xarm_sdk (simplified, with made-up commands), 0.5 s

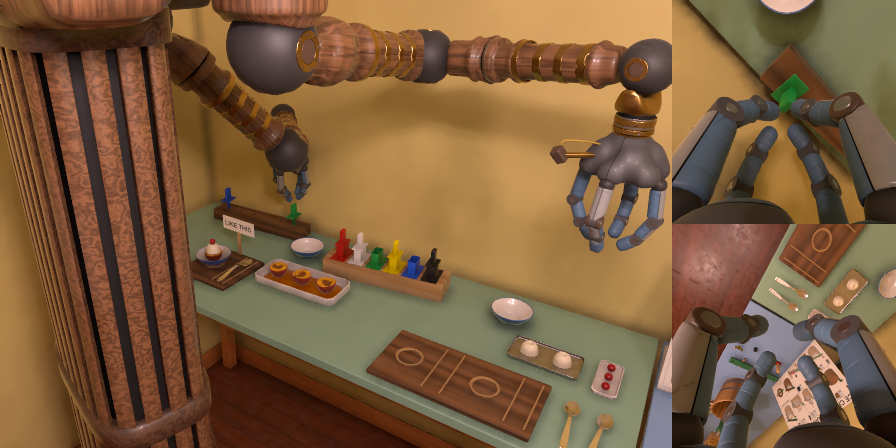R 555 -547 471, 0 0 -100, 100 9 0, 55, tips 0 -37 179, 27 0 179, 0 37 179, -27 0 179. L 662 554 158, 14 4 -99, -91 -38 -15, 30, tips 0 24 179, 20 0 179, 0 -25 179, -20 0 179. Base. Camera -351 -918 898, 57 70 -43, 78 -63 1
right.set_servo_cartesian([554.6, -546.6, 471.1, 179.9, 0.0, 95.3])
right.set_gripper_position(241)
right.move_thumb(0.0, -37.5, 179.3)
right.move_index(27.3, 0.0, 178.6)
right.move_middle(0.3, 37.5, 179.2)
right.move_ring(-27.4, 0.2, 179.0)
left.set_servo_cartesian([662.2, 554.4, 158.3, -171.5, -1.0, -67.3])
left.set_gripper_position(129)
left.move_thumb(0.0, 24.3, 178.8)
left.move_index(20.1, -0.3, 178.5)
left.move_middle(0.0, -24.9, 178.6)
left.move_ring(-19.9, -0.3, 178.9)
base.move(0.0, 0.0, 0.0)

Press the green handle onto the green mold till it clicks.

right.set_servo_cartesian([554.4, -547.0, 470.8, 179.9, -0.1, 95.3])
right.set_gripper_position(240)
right.move_index(26.5, -0.2, 178.6)
right.move_middle(0.3, 37.4, 179.2)
right.move_ring(-27.6, 0.2, 179.1)
left.set_servo_cartesian([663.4, 557.5, 152.3, -171.1, -0.8, -67.3])
left.set_gripper_position(128)
left.move_index(20.0, -0.4, 178.6)
left.move_middle(0.0, -25.4, 178.6)
left.move_ring(-20.0, -0.4, 178.9)
base.move(0.1, 0.0, 0.0)
